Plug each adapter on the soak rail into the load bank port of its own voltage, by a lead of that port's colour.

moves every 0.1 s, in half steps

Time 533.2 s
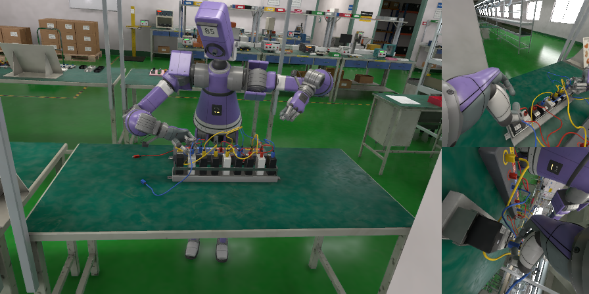C524 R482640552577543452550508586002t519534606i518557608m507546563r490543556e408631618 L567603566444582509513498599009t517470607i518436608m506457574r490460566e629587650

R500504500
R500504500
R500506500
R500506500
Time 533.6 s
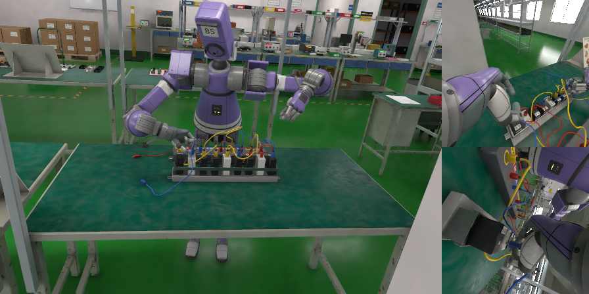C524 R482640552577543452550508586002t518534606i518557608m507546563r490543556e408631618 L567603566444582509513498599009t517470607i518436608m506457574r490460566e629587650

Rt500509496i502491495
R500506500t501511495i502489493
Rt501513494i502487492
Rt502515492i503486490
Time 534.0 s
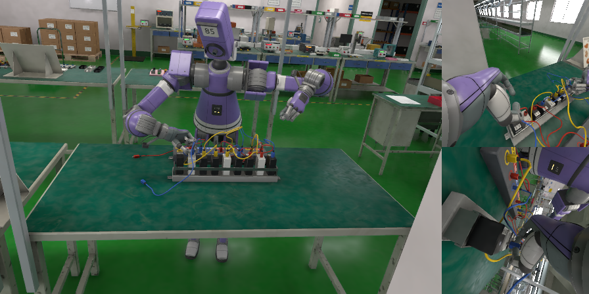C524 R483641552577543452550508587002t517535606i521557608m507546563r490543556e408631618 L567603566444582509513498599009t517470607i518436608m506457574r490460566e629587650

Rt502516491i503484489
Rt503517490i501482487
Rt504517490
hold
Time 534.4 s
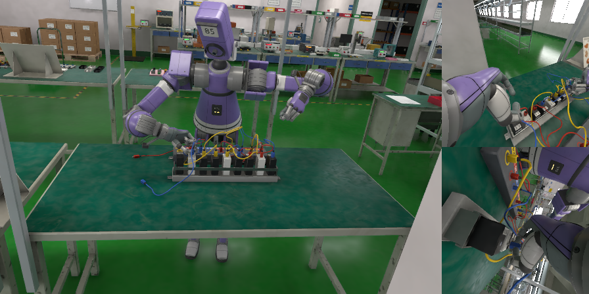C524 R482641552577543452550508586002t516535606i519557608m507546563r490543556e408631618 L567603566444582509513498599009t517470607i518436608m506457574r490460566e629587650

hold
hold
hold
hold
R501504497
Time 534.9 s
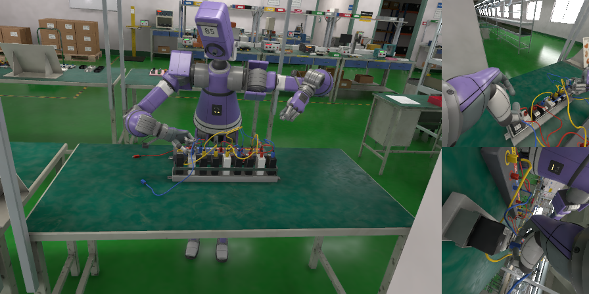C524 R482641552577543452550508586002t516535606i519557608m507546563r490543556e408631618 L567603566444582509513498599009t517470607i518436608m506457574r490460566e629587650

R501506497
R499508498
R500510500
R499512498
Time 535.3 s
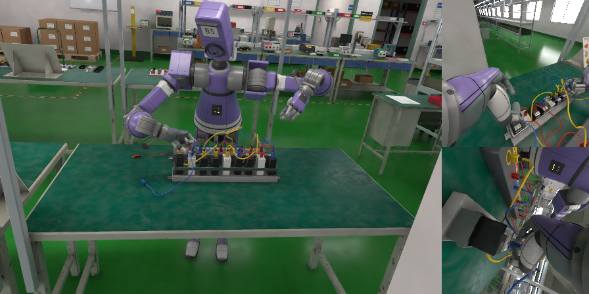C524 R483642552577543452550508586002t517534606i519557607m507546563r490543556e408631618 L567603566444582509513498599009t517470607i518436608m506457574r490460566e629587650

R499512498
R497512499t504518489i504483489
R497512499
R498510501
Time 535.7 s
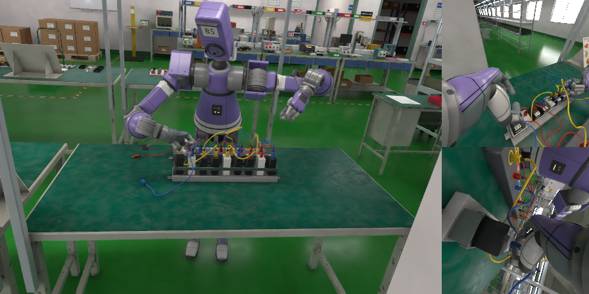C524 R483643552577543452550508586002t517534606i519557607m507546563r490543556e409632618 L567603566444582509513498599009t517470607i518436608m506457574r490460566e629587650

R498510501
R498510501
R497510499
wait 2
R499506498t504514492i503487492m500500499
R499500498500500500500t503510495i502491495
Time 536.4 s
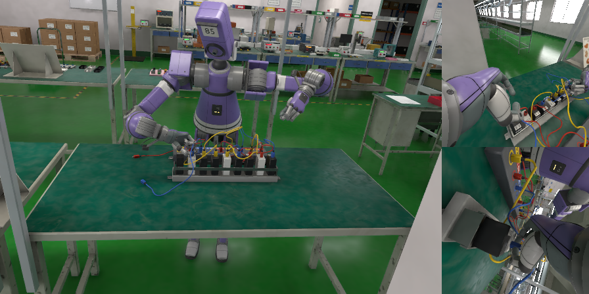C524 R483643552577543452550508586002t517534606i519557607m507546563r490543556e409632618 L567603566444582509513498599009t517470607i518436608m506457574r490460566e629587650

R499496498t503507496i502493496e494494499
R499494498t502505497i501495497
Rt501504498i500496498
R500496500t500503499i500496498m500499501
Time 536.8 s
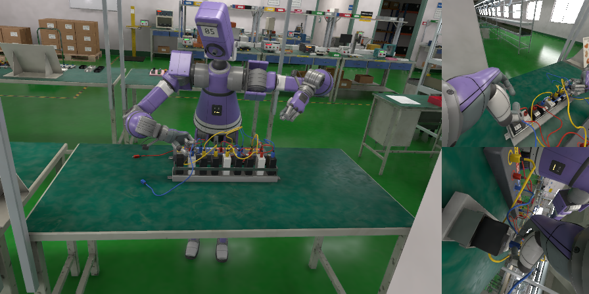C524 R483642552577542452550508586002t519534606i519557607m507546562r490543556e408631618 L567603566444582509513498599009t517470607i518436608m506457574r490460566e629587650

Rt499502499i500497499m500499502r500500501
Rt499501499i500498499m500499503r500499502
Rr500499502
Rm500500503r500499503
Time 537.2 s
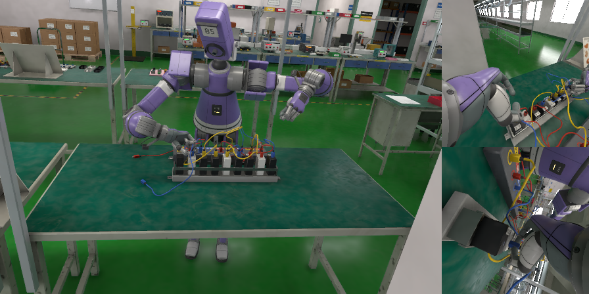C524 R483642552577542452550508586002t519534606i518557608m507544565r490542557e408631618 L567603566444582509513498599009t517470607i518436608m506457574r490460566e629587650

Ri500498499
Rt499501499m500500503r500499502
Ri500499500
Rt499500500m500500499r500500499
Rt500499500i500501500
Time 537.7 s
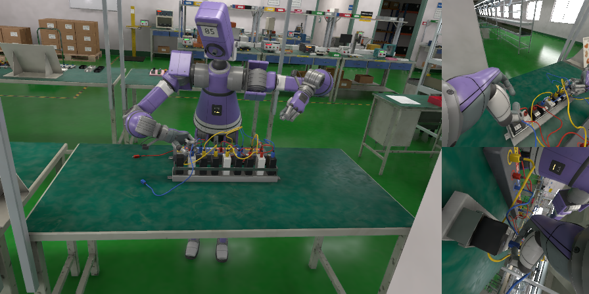C524 R483642552577542452550508586003t519534606i518558608m507544568r490541560e408631618 L567603566444582509513498599009t517470607i518436608m506457574r490460566e629587650

Rt500498500
Rt500498500i500502499
Rt500497500i499503500
Rt500497500i499504500
Rt500499500i500504500m500499503r500499503
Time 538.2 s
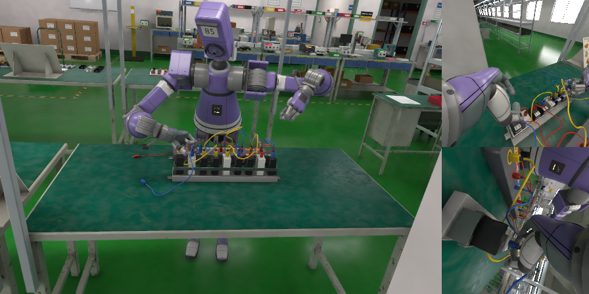C524 R483642552577542452550508586008t519530606i518562608m507544566r490542559e408631618 L567603566444582509513498599009t517470607i518436608m506457574r490460566e629587650

Rt499500500m500499505r500499505
Ri500501500m500500506r500499505
R498498501t499500500m500500505r500500504
R488490508
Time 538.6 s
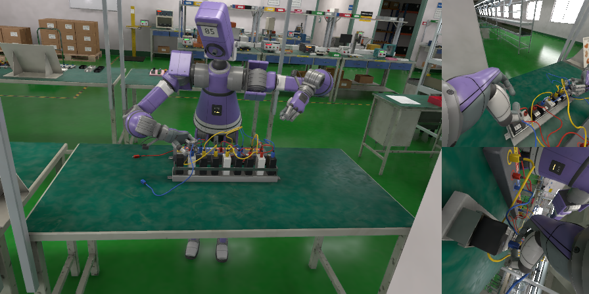C524 R483642552577542452550508586009t518530606i518564608m507544572r490540564e408631618 L567603566444582509513498599009t517470607i518436608m506457574r490460566e629587650

R476482514r500500502
R469474518
R468470521
R473476518
